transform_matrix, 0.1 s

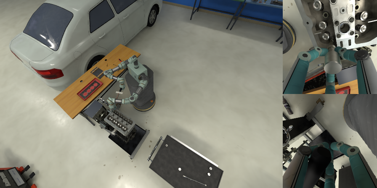R 336 -49 873, 15 -4 -99, -59 80 -12, 5, tips 0 -11 147, 9 5 147, -9 5 147. L 651 203 961, 18 3 -98, 81 57 17, 15, tips 0 21 146, 11 -6 145, -13 -5 145. Base. Camera 627 1046 2515, -25 -43 -87, -78 62 -9
right matrix: -0.795 -0.588 0.151 0.336 -0.599 0.799 -0.042 -0.049 -0.096 -0.124 -0.988 0.873; gripper: 0.005; thumb: 0.000 -0.011 0.147; index: 0.009 0.005 0.147; middle: -0.009 0.005 0.147
left matrix: -0.563 0.806 0.184 0.651 0.823 0.568 0.032 0.203 -0.079 0.170 -0.982 0.961; gripper: 0.015; thumb: 0.000 0.021 0.146; index: 0.011 -0.006 0.145; middle: -0.013 -0.005 0.145
base: 0.000 0.000 0.000

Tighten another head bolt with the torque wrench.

right matrix: -0.750 -0.638 0.178 0.349 -0.654 0.754 -0.054 -0.066 -0.099 -0.157 -0.983 0.878; gripper: 0.001; thumb: 0.000 0.004 0.140; index: 0.009 0.005 0.146
left matrix: -0.618 0.765 0.180 0.652 0.782 0.621 0.045 0.202 -0.078 0.169 -0.983 0.962; gripper: 0.027; thumb: 0.001 -0.014 0.123; index: -0.018 0.022 0.112; middle: 0.016 0.013 0.121
